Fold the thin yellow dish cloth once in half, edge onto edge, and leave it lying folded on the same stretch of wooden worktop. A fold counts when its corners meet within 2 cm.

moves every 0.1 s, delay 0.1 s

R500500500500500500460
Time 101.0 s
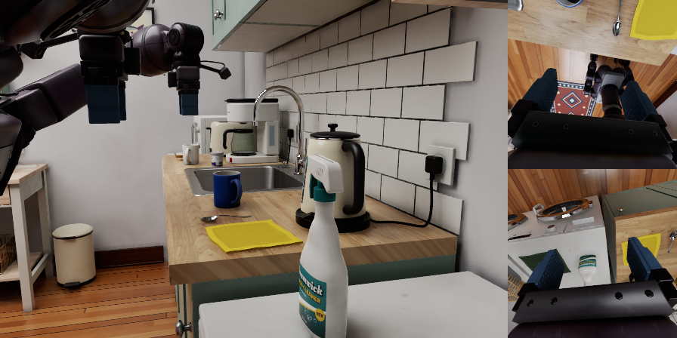C509 R446506395500600501476499597094e466475311 L458507498500600500523499403094e387475547

R506503506500504500460
R516509517500510500460
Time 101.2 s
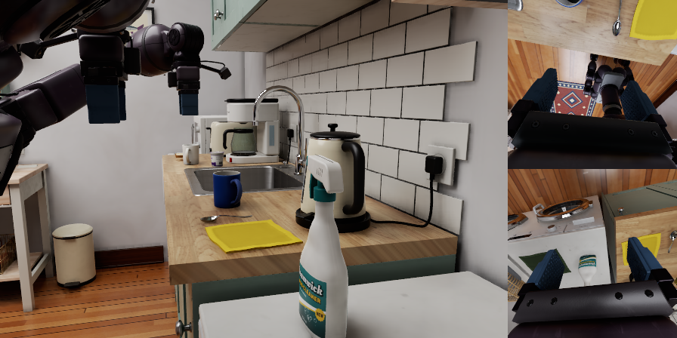C509 R446506395500600501476499597094e466475311 L458506498500600500523500403094e387475547

R528515529500516500500
R537520537500521500460e515506531
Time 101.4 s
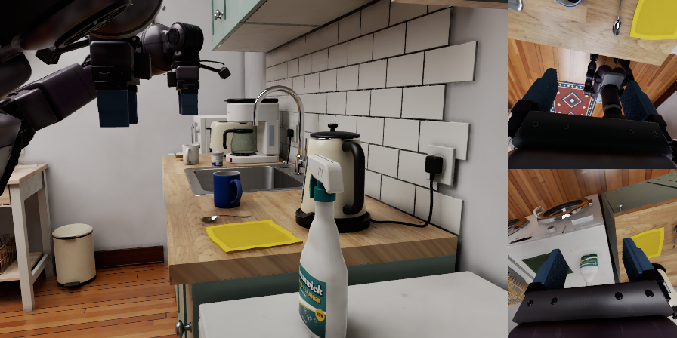C509 R450508400500600501485499599074e468476314 L458506498500600500523500403094e387475547

R541522540500524500465
R541522541500526499500
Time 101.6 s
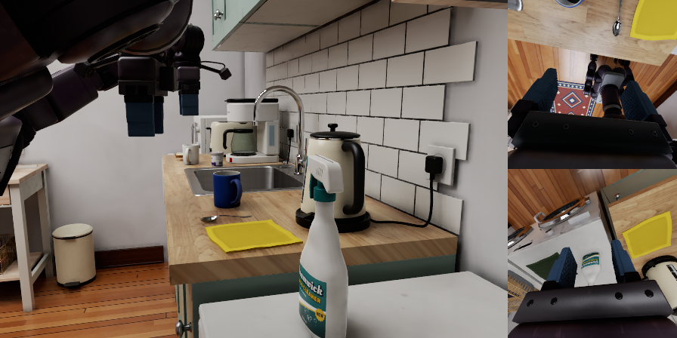C509 R458513408499600500502500600046e471478320 L458507498500600500523500403094e387475547

R541523542500526499500
R541525542500525499500
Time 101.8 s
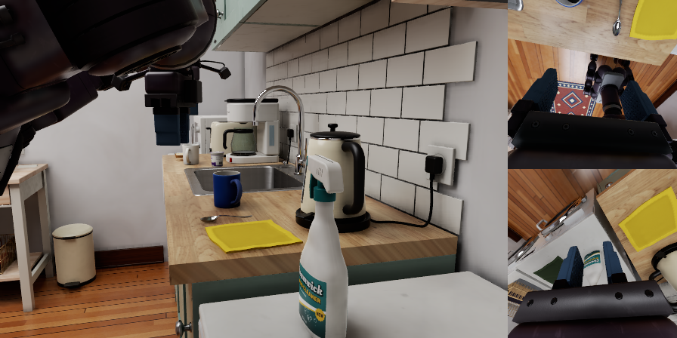C509 R467517417500600500521500598032e474480328 L458506498500600500523500403094e387475547

R541526541500525499500e510511539
R540526541500525499500e507510540
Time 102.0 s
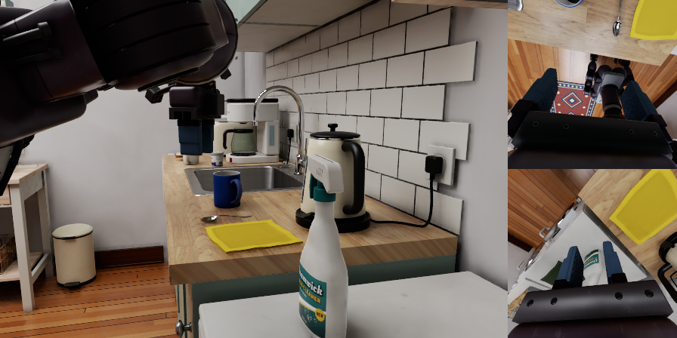C509 R475523425499600500538500593032e477483336 L458507498500600500523500403094e387475547

R540527541501525499500e506512541
R539529540501525499500e504515542
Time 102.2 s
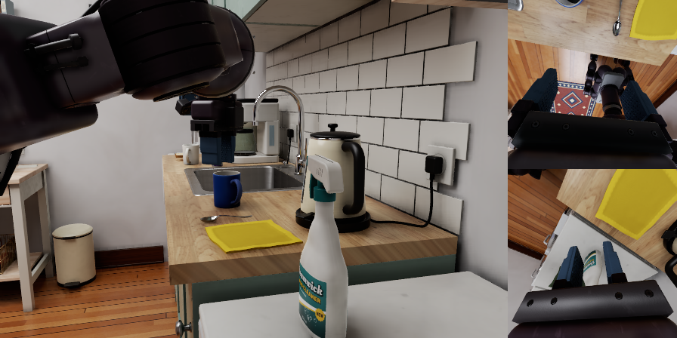C509 R484528434499600500554501584032e479485345 L458506498500600500523500403094e387475547

R539532539500525499500
R539533539500525499500
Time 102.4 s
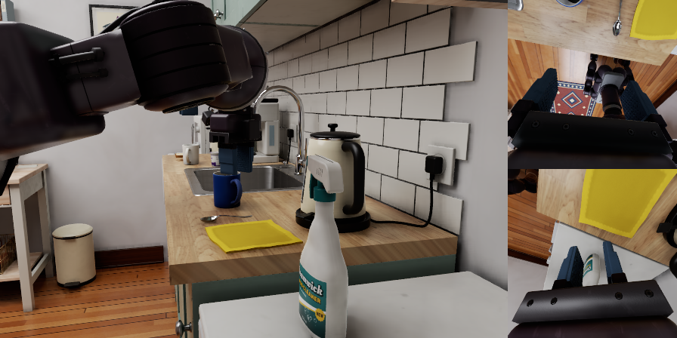C509 R492534443499600500568500573032e479488354 L458506498500600500523500403094e387475547

R536535537500526499500
R535538536501526499500
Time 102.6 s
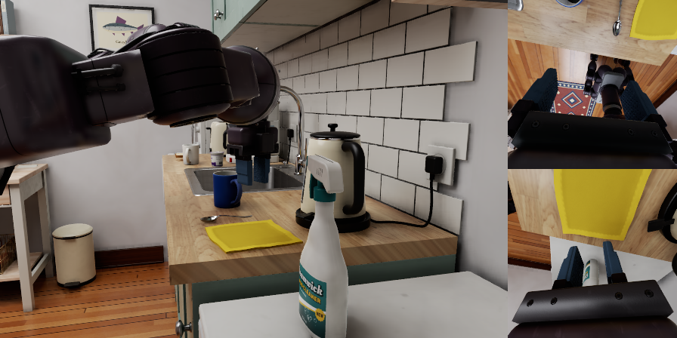C509 R500542451499600499581501559032e480492364 L458506498500600500523500403094e387475547

R529537529501521499500
R520531521501513499500
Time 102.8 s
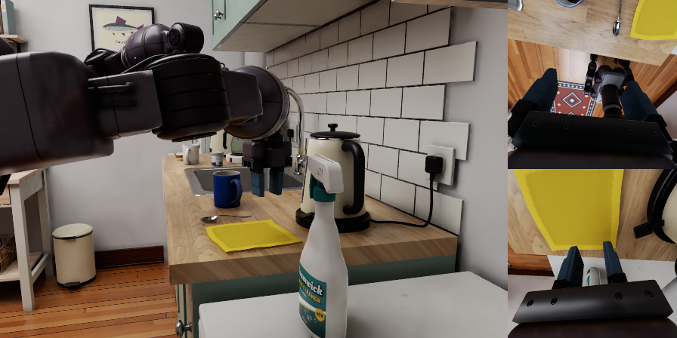C509 R507550458499600500590501543032e479498374 L458507498500600500523500403094e387475547

R511519512501507499500
hold
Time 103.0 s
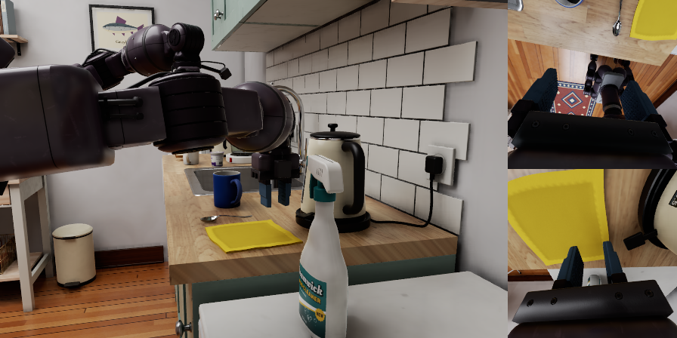C509 R510556462499600500593501536032e477502380 L458507498500600500523500403094e387475547

R502501501
R501500500
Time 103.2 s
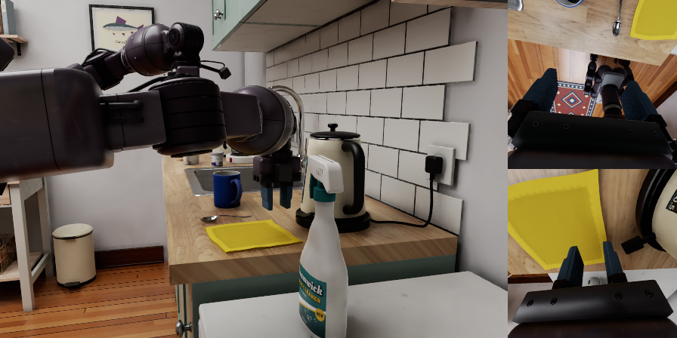C509 R511557462500600500594500535032e477504382 L458506498500600500523500403094e387475547

hold
R501509502
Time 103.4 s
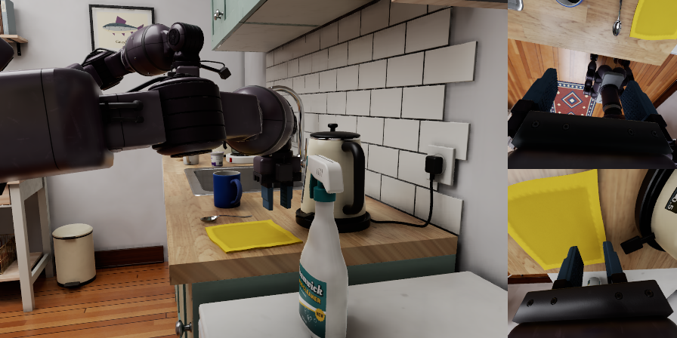C509 R511557462500600500594500535032e477504382 L458506498500600500523500403094e387475547

R503523505499500500500
R502530505
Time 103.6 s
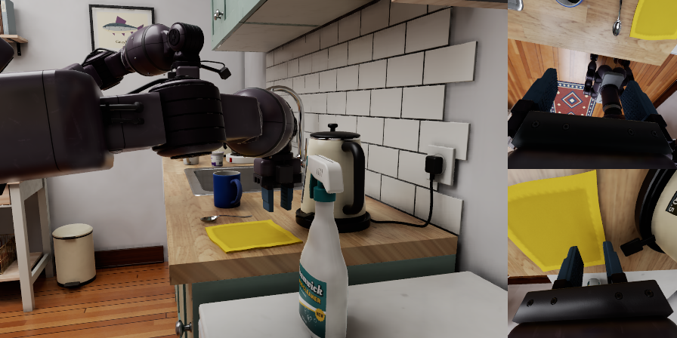C509 R511559463500600500594500535032e477504383 L458506498500600500523500403094e387475547

R501526503
R501517500
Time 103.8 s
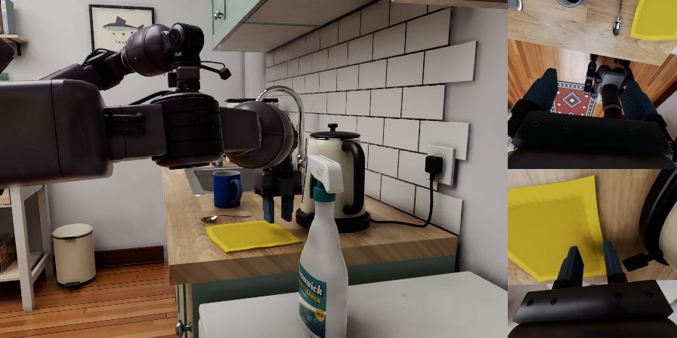C509 R512566464500600499594501535032e476509385 L458507498500600499523500403094e387475547

R500512499
R500508500
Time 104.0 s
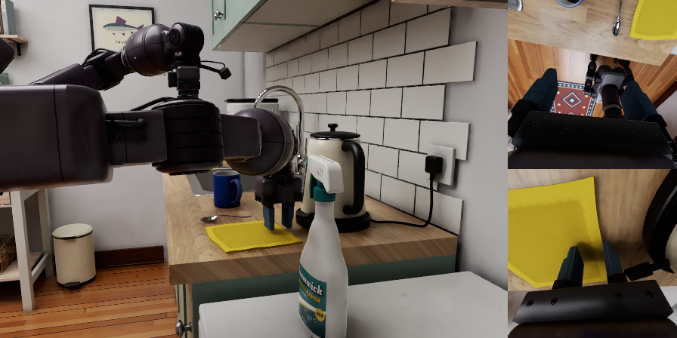C509 R512569464500600500594500535032e476511386 L458506498500600500523500403094e387475547

R500507500
R500504500
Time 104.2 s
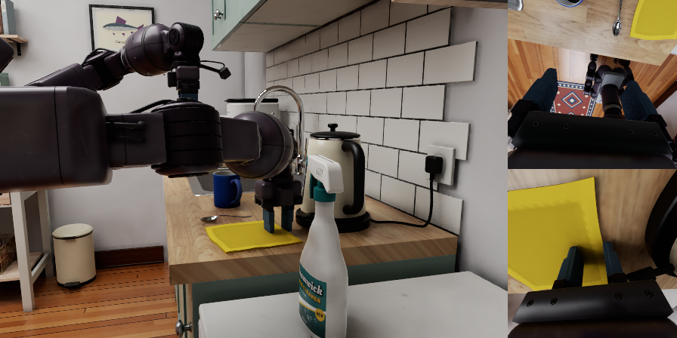C509 R512571464500600500594500535032e476512386 L458507498500600500523499403094e387475547

hold
R500503500
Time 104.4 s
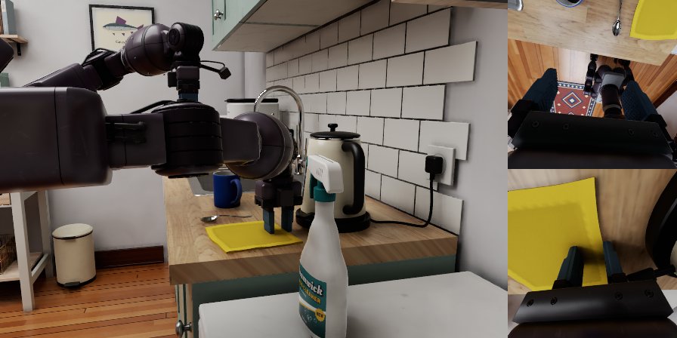C509 R512571464500600500594500535032e476512386 L458506498500600500523500403094e387475547

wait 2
R500502500500500500490
R500501500500500500490
R500501500500500500490
hold
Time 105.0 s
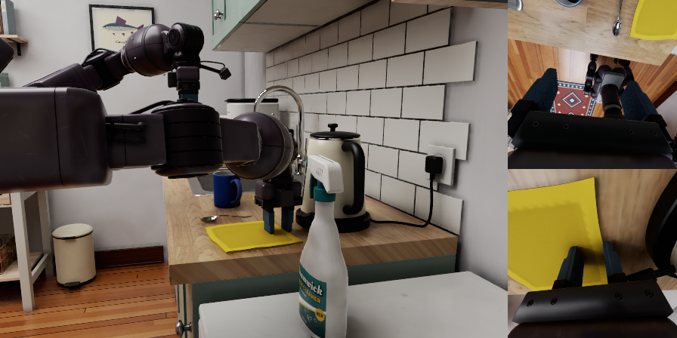C509 R512571464500600500594500535032e476512386 L458507498500600500523500403094e387475547

hold
R500501500500500500490
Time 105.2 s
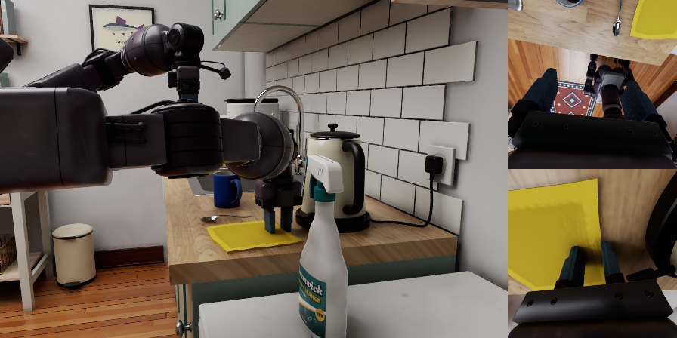C509 R512571464500600500594500535022e476512386 L458507498500600500523500403094e387475547

R500501500500500500490
R500501500500500500490
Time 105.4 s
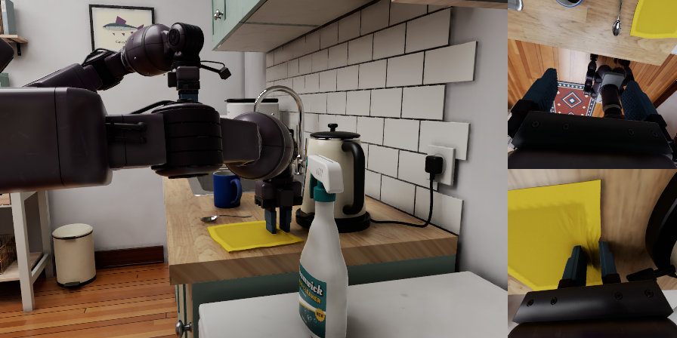C509 R512571464500600500594500535022e476512386 L458507498500600500523500403094e387475547

R501501500500500500492
R500500500500500499500
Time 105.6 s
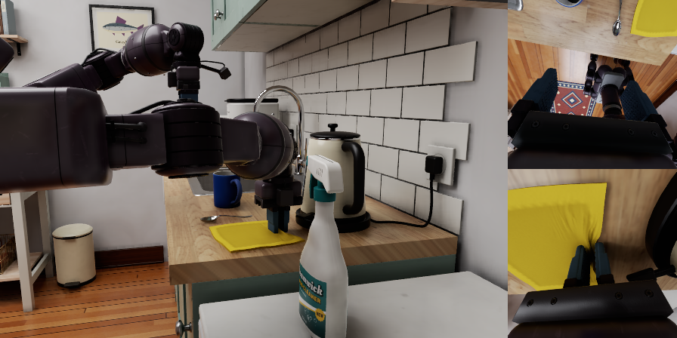C509 R512571464500600500594500535012e476512386 L458506498500600500523500403094e387475547

R499493499502500493500
R496483498505500487496
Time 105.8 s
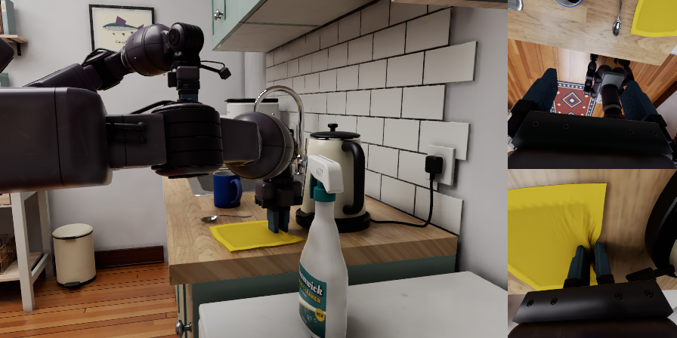C509 R512571464500600500594500535012e476512386 L458507498500600500523500403094e387475547

R491475496506500483500
R485473495506499482500
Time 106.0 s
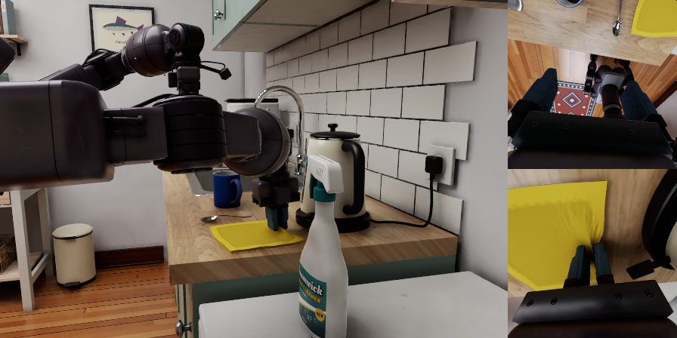C509 R511568464509600503593490535012e477508381 L458507498500600499523499403094e387475547

R481475493506499483500
R478480491507500483500
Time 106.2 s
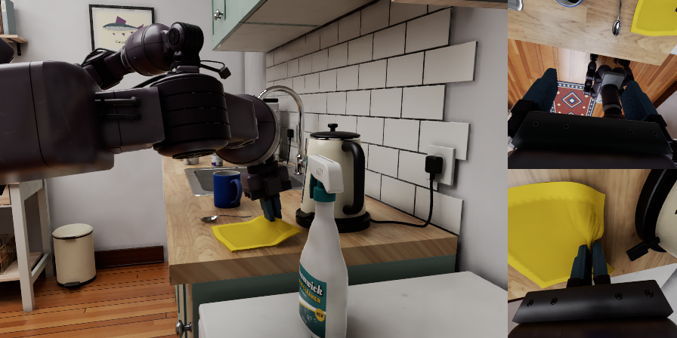C509 R508562463523597508591476534007e479502375 L458506498500600500523499403094e387475547

R475488490507500483500e500475480
R472497490506500482500e499481487
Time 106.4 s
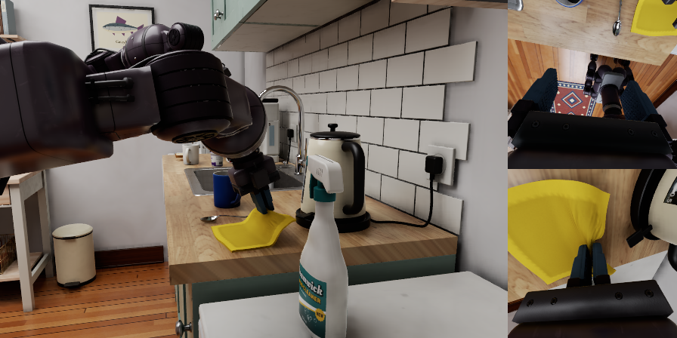C509 R503557461534593513587463533007e479496370 L458507498500600499523499403094e387475547

R474505492506500482500
R479513492506500483500
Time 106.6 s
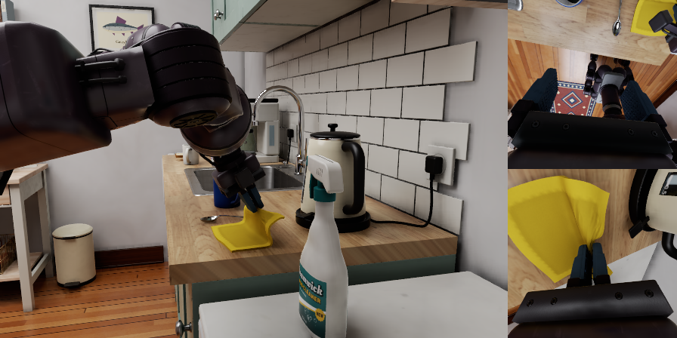C509 R497556458546587518581450531007e479492366 L458506498500600500523499403094e387475547

R483517493506500484500
R485517494505500485500
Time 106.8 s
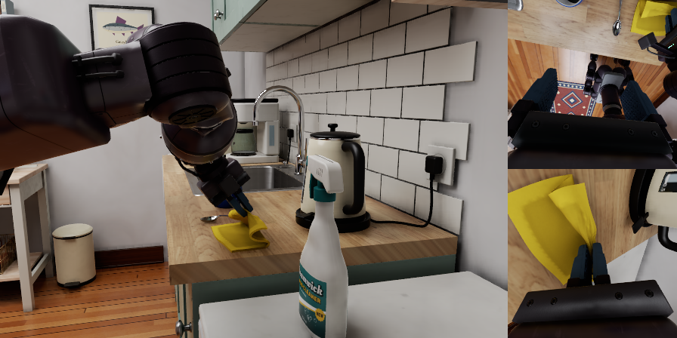C509 R493558457557579522574439528007e479492366 L458507498500600499523499403094e387475547

R490511497503500490500
hold
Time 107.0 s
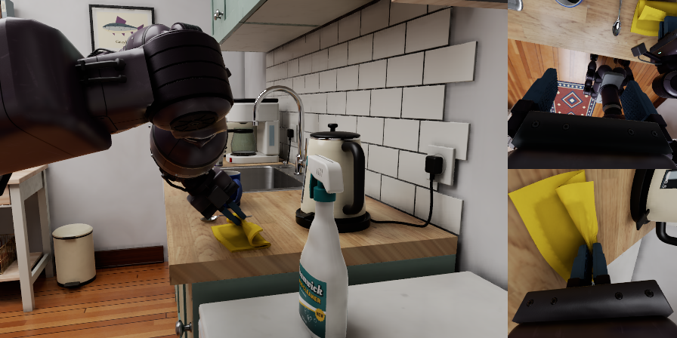C509 R489562455565572525567430526007e479494367 L458506498500600500523500403094e387475547

hold
hold
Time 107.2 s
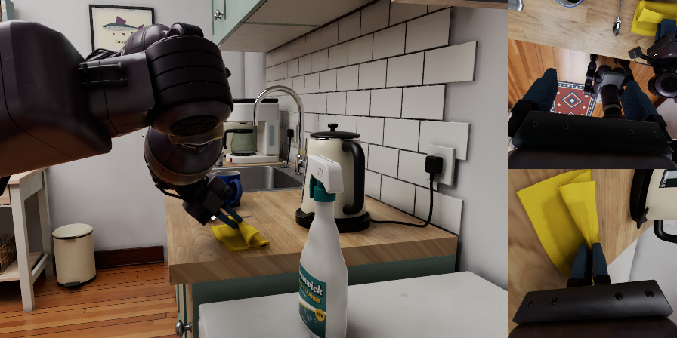C509 R488563455568569525564428525007e480495367 L458506498500600500523499403094e387475547

hold
hold
R500501501498500508540
